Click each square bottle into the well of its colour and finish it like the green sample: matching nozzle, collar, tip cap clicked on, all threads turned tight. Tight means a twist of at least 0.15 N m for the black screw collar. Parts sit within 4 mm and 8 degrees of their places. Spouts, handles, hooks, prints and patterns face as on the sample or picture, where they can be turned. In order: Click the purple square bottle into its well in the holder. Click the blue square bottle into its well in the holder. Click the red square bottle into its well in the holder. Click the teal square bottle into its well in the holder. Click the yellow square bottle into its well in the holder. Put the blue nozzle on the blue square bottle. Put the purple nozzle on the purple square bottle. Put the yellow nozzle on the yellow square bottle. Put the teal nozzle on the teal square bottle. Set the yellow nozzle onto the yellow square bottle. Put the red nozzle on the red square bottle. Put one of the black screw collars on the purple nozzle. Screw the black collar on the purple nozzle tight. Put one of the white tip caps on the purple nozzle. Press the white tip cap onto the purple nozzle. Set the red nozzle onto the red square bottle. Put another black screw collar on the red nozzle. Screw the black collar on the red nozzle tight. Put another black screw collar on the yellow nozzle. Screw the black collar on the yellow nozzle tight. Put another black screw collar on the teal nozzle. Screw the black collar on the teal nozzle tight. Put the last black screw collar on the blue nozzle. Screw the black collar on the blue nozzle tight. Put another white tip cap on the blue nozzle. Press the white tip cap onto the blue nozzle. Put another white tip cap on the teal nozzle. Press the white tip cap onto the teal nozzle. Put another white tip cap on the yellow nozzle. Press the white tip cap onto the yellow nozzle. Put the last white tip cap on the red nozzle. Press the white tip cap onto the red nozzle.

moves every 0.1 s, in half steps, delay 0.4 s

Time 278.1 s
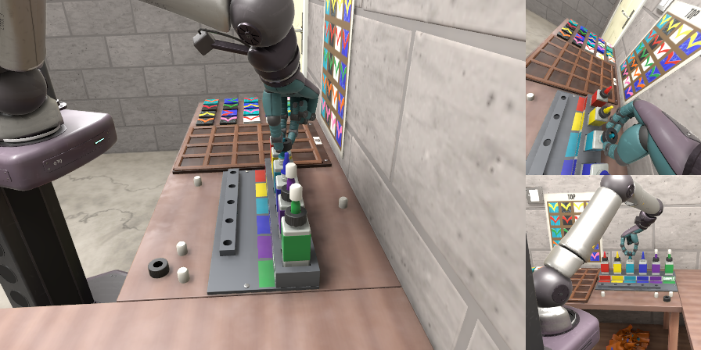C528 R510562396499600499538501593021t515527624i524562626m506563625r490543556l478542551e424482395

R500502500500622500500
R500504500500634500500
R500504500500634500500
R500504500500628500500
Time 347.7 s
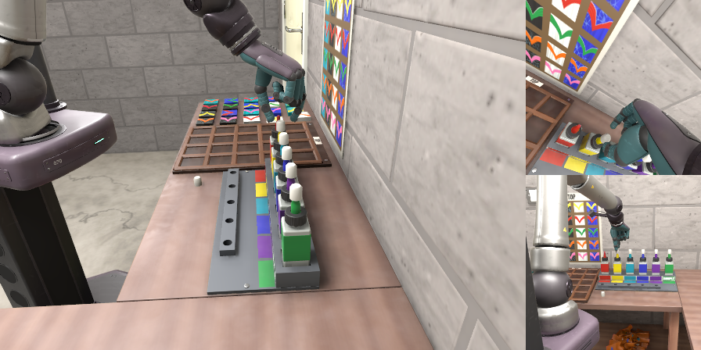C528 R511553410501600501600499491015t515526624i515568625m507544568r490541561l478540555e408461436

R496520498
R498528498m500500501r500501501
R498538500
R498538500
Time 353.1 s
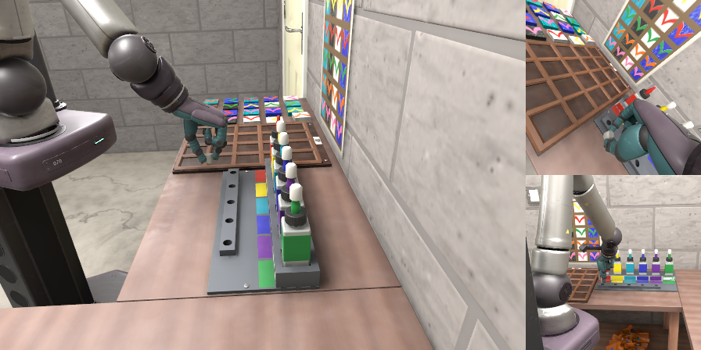C528 R476573421500600500591500542004t515532624i516559626m506544566r490541559l479540553e397457428

R593430513
R591444513
R571476510
R546504507
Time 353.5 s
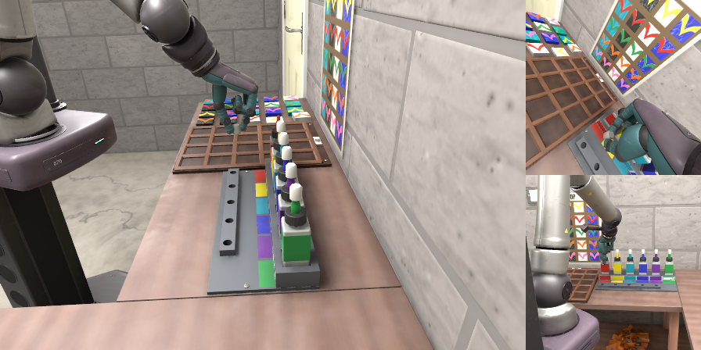C528 R490561423500600500591500542004t515532624i516559626m506544566r490541559l479540553e398458430

R522516503
hold
hold
hold
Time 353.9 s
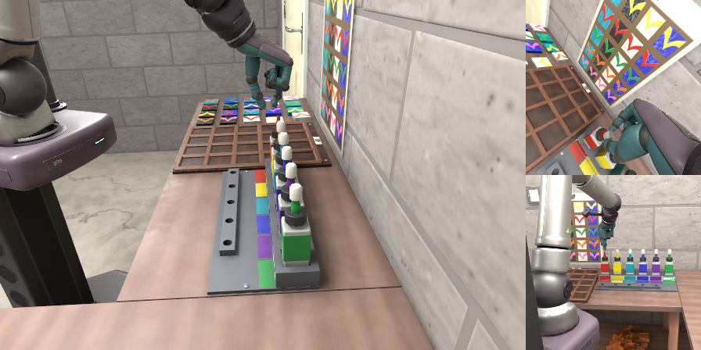C528 R506551425499600500591500542004t515532624i516559626m506544566r490541559l479540553e406460431

hold
R498506496
R500510494500500498500
R500514494
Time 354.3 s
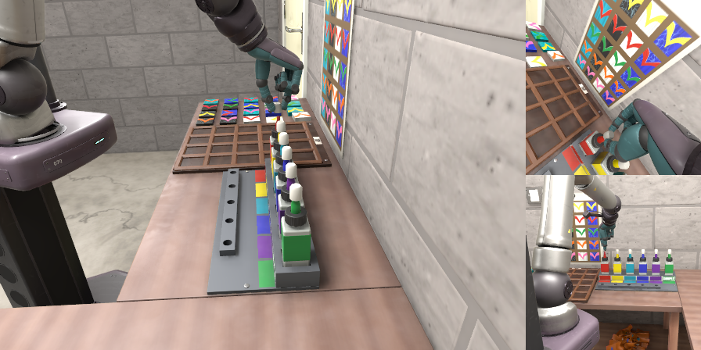C528 R509553426500600500591500542004t515532624i516559626m506544566r490541559l479540553e409462430

R500512496
R498514498
R498514498
hold
hold
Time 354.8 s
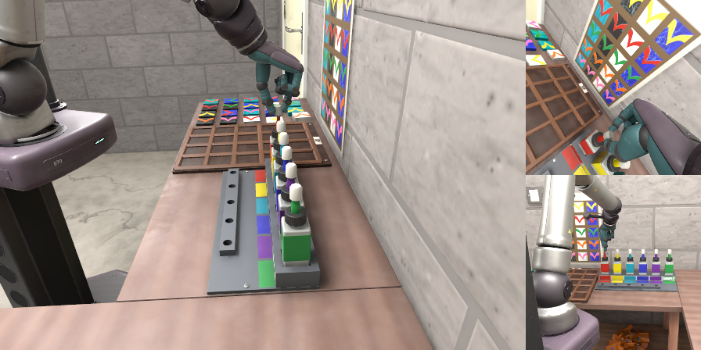C528 R509554425500600500591500542004t515532624i516559626m506544566r490541559l479540553e410462430

Rt501506498i501495498m500500501
Rt501507498i501493498
Rt501505499i501495499m500500499r499501499
R496500500t501503499i501496499m500500499
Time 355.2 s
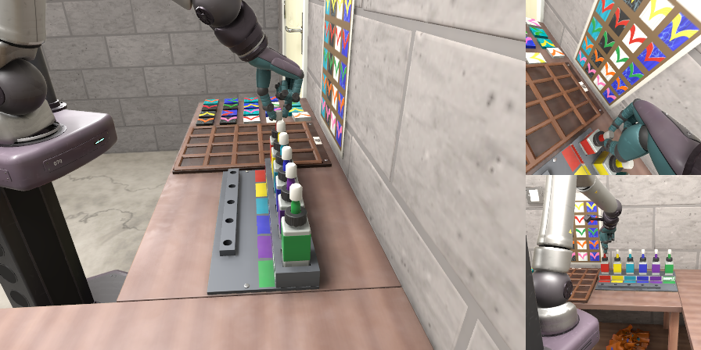C528 R509557425501600500591499542004t515532624i516559626m506544566r490541559l479540553e411462429

Rt500501500i500499500r501500500
R498500500500498500500t500499500i500501500m500500501r501499501
Rt500497500i499503500
R498496498500500500500t500495500i499505500
R498486498t500494500i499507500m500499503r499500502l500499502
R498476500t500497500m500498504r499500504l500500503
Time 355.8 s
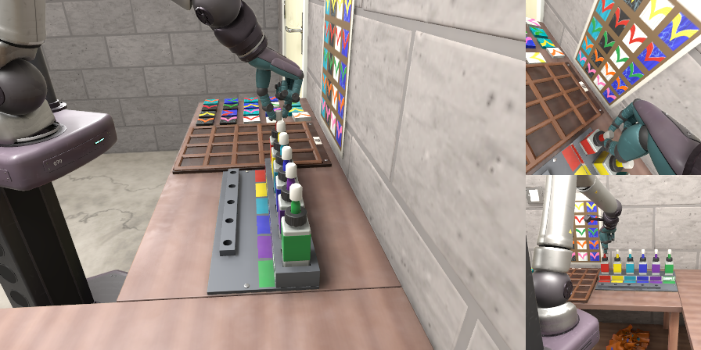C528 R509557425501600500591499542004t515532624i516559626m506544566r490542559l479540553e410462429

R506470504502500502500m500499504r499500504l500500503
R512470507506500504500r500500504l500500503e509502510
R523480511508500506500m500500502r500500502
R525490515510500505500m500500502r500500502l500500502
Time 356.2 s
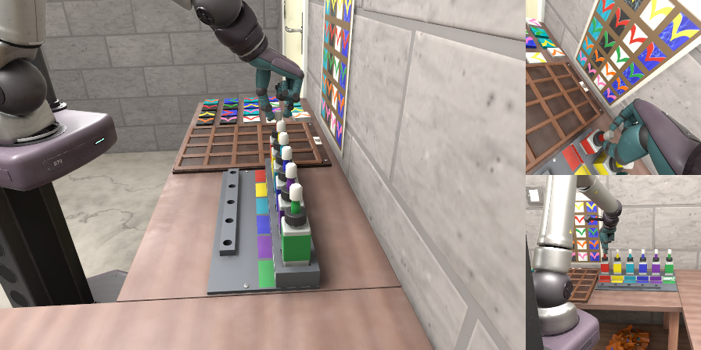C528 R509557425500600500591500542012t515527624i515564626m506544568r491541560l479540554e410462429

R519500509l500500501
R506506504m500501502
R498512500l500499501
R496518498
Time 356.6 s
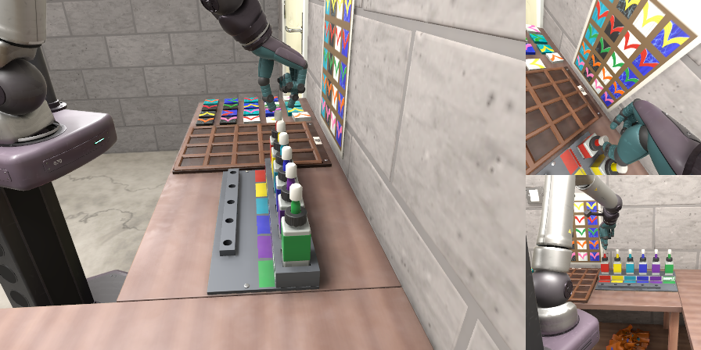C528 R511552426499600502591500542014t515526624i515567626m507542572r490541565l479540558e411462431

R498528498
R498538498
R498540500500500500500
hold
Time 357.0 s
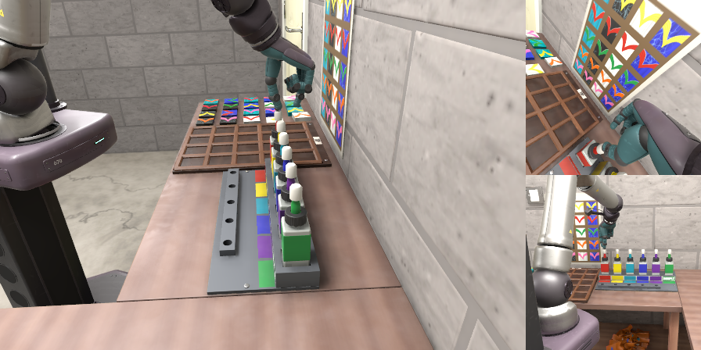C528 R514553428497600506591500542014t515526624i515568626m507543574r490541566l478539559e414464430

hold
Rt499499502
hold
R498534502t499491502i500506499
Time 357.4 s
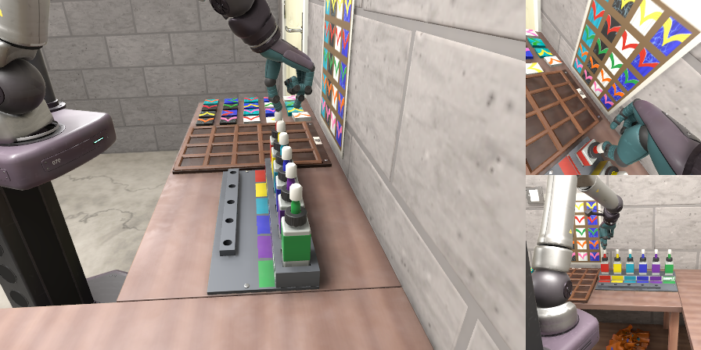C528 R514553427497600505591500542013t516527623i515568626m507543574r490541566l478539560e415464430

R498518502t499478501i500517499
R496498502t499475501
R482478499t499473500i500510500
R464456496t499475499
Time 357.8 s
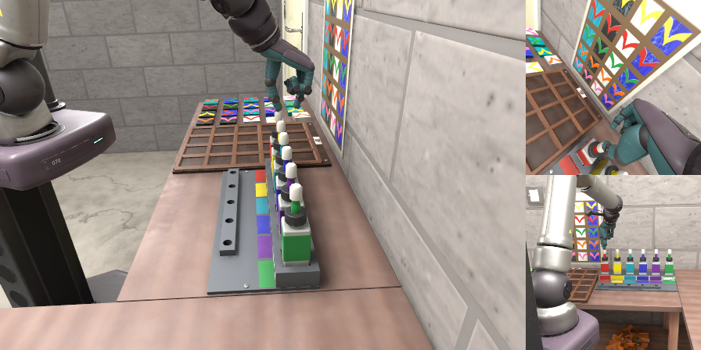C528 R514553427497600505591501541013t516527624i515568626m507543574r490541566l478539560e415464430

R442432495t500499499
R422428494t500508500
R411432493t501510501
R411440493
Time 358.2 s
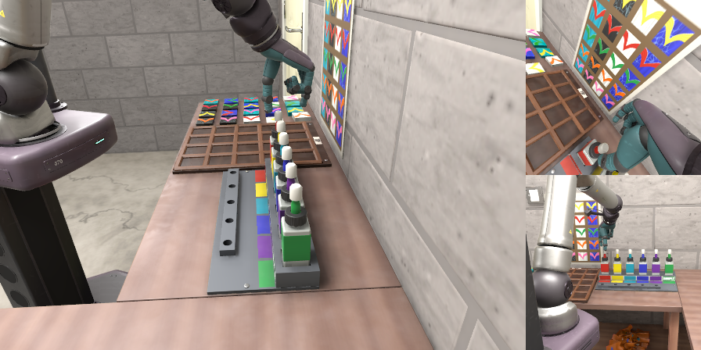C528 R513552428496600505591501542046t515503624i515584625m507543574r490541566l478539560e414464430

R426458494
R442474495
R464488498
hold
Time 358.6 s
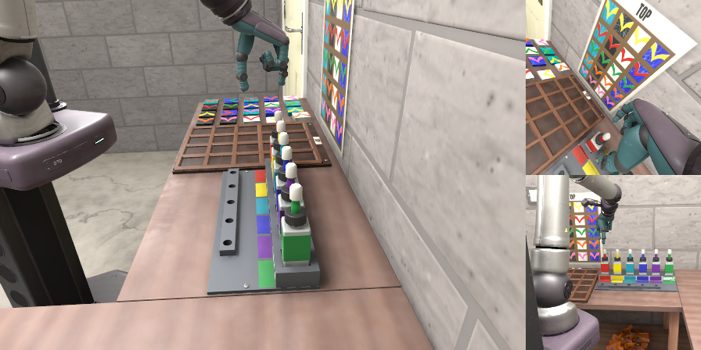C528 R498539427498600505591500542040t515508624i515585625m507543574r490541566l478539560e396457432

hold
hold
hold
hold
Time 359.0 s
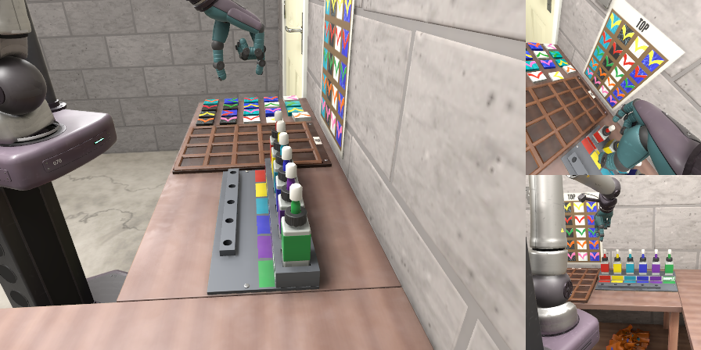C528 R491536426498600505591500542039t515509625i515585625m507543574r490541566l478539560e389455433

hold
hold
hold
hold
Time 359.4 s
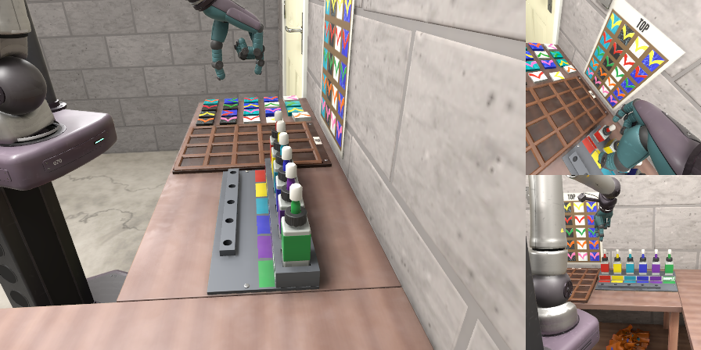C528 R491536426497600505591500542039t515509625i515585625m507543574r490541566l478539560e389455433

hold
hold
hold
